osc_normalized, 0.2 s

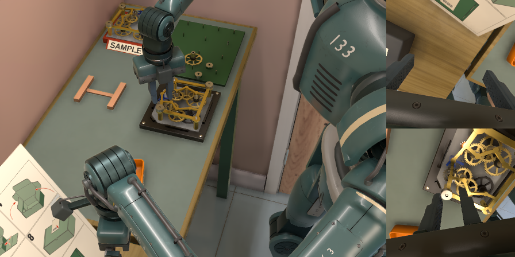R 419 -228 89, -3 -1 -100, -92 -39 3, 28. L 456 205 137, 0 0 -100, 0 -100 0, 110. Base. Camera 331 665 940, 1 -68 -73, -100 -3 1

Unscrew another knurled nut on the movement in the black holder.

[0.016, 0.034, -0.023, -0.001, 0.001, -0.306, 0.50, 0.000, 0.000, 0.000, 0.000, 0.000, 0.000, -1.00, 0.000, 0.000, 0.000]
